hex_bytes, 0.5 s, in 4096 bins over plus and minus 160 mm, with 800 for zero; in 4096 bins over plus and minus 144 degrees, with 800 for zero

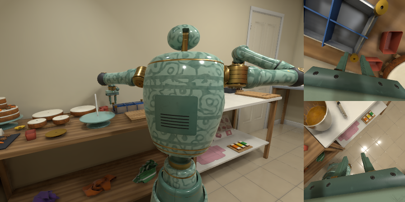R 559 112 970, 13 91 38, 99 -9 -11, 40. L -370 299 1280, 0 100 -1, -80 -1 -60, 36. Base. Camera 1222, -1 22 97, 100 3 0

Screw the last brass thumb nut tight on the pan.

800800800800800800A1E7F37F0802800803490ACE800800800
